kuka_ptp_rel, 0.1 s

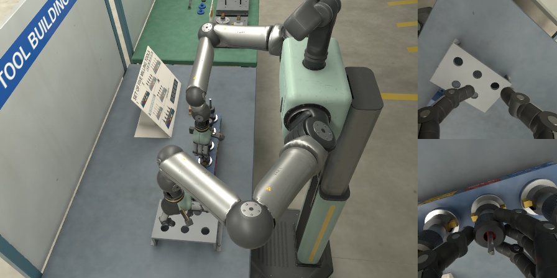R joints 85 23 -109 109 -71 -12 98, 424 -75 146, 0 1 -100, 23 97 1, 33, tips 0 -23 144, 23 17 145, 0 27 148, -23 16 145. L joints 120 64 -121 118 -80 9 -7, 453 351 315, 1 0 -100, 85 52 1, 32, tips 0 26 145, 23 -103 129, 0 -24 146, -23 -102 129. Torso joints 895. Base. Camera 259 892 1346, 9 -65 -75, -99 -9 -5

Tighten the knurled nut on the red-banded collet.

R: PTP_REL {A1 -1.18, A2 0.39, A3 1.32, A4 -0.07, A5 -1.10, A6 -0.82, A7 11.10}
R: GRIP(17.9)
L: GRIP(32.3)
